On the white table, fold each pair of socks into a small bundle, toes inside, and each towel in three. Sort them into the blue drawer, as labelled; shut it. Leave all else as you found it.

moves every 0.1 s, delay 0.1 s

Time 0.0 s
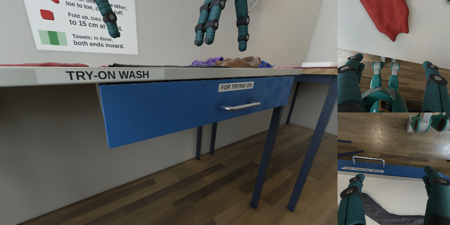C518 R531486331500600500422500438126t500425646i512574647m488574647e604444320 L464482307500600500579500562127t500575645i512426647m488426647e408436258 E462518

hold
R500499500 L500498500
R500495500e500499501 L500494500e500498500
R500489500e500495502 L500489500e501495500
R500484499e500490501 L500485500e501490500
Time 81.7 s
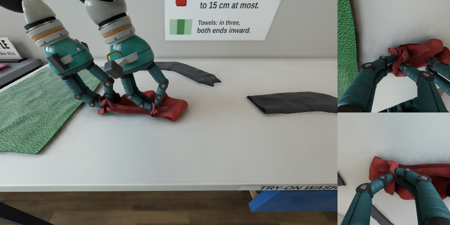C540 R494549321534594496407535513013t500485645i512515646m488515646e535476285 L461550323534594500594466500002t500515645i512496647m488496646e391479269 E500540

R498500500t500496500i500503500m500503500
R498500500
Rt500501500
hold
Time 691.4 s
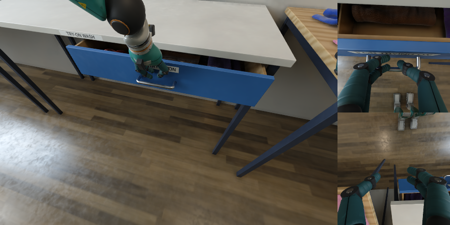C551 R575527289500600500404500529058t500462646i512537647m488537647e623455235 L491572352514588546596500472015t500516645i512484647m488485646e427474308 E517552

L505499516504501499500
L505499516504501499500
L506499516505501498500
L506499515
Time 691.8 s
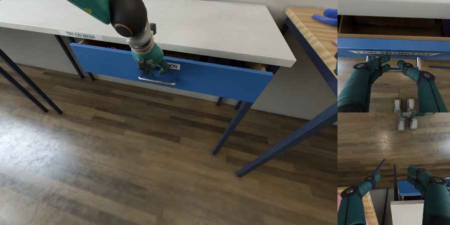C551 R575527289500600500404500529058t500462646i512537647m488537647e623455235 L493572356515585550596500472015t500516645i512484647m488485646e428476307 E517552

L505498511503501499500
Li500501500
Li500502500
hold
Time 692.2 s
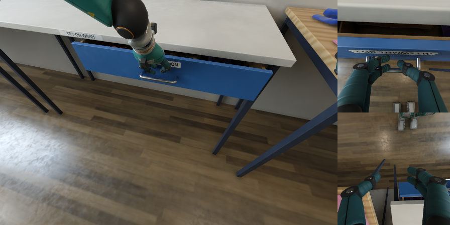C551 R575527289500600500404500529058t500462646i512537647m488537647e623455235 L493572358515584552596500472015t500516645i512484647m488485646e428477307 E517552

E499498
Li500503500 E496484
E491464
E488452
E490459
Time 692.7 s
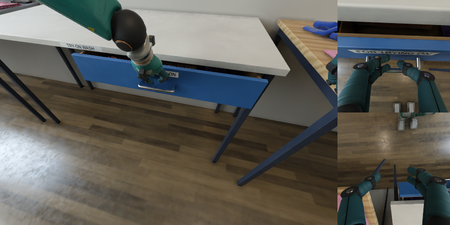C543 R573530290500600500403500525058t500462646i512537647m488537647e623458237 L489575355513584552597500475015t500516645i512484647m488485646e426479303 E515544

L502498506i500504499
hold
hold
hold
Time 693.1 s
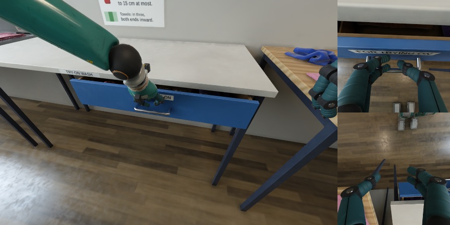C540 R572531290500600500403500524058t500462646i512537647m488537647e623459238 L487576355513584552597500477014t500516645i512485646m488485646e425480301 E514540

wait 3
L503498506i500504500
L504498507
hold
L504498507
L504498508e506496502
